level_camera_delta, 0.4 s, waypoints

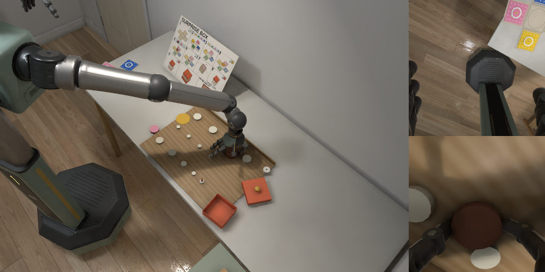R 135 1224 775, -1 100 1, -100 -1 -1, 53, tips 0 -36 145, 23 90 139, 0 34 147, -23 89 140. L -721 855 1290, 0 100 0, 91 0 -42, 126, tips 0 76 145, 23 -74 147, 0 -74 147, -23 -74 147. Base. Camera 1252, 1 82 58, 100 -1 0

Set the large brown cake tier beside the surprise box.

R498473503500500499485t500505499i500494503m500493499r500498502 L501500500500500500500 B500500500
